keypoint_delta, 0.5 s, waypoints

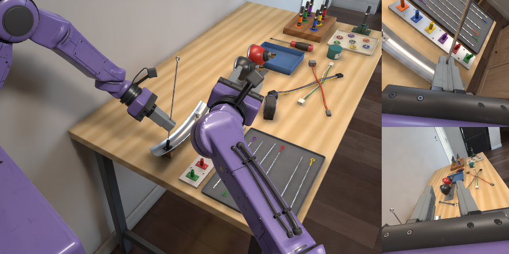R 122 408 624, 38 5 92, 89 25 -38, 40. L -62 639 738, 76 60 -24, -14 -22 -97, 2. Camera 742, 0 66 75, 100 0 0

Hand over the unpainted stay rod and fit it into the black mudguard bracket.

R500500500 L500508498501501504500499496
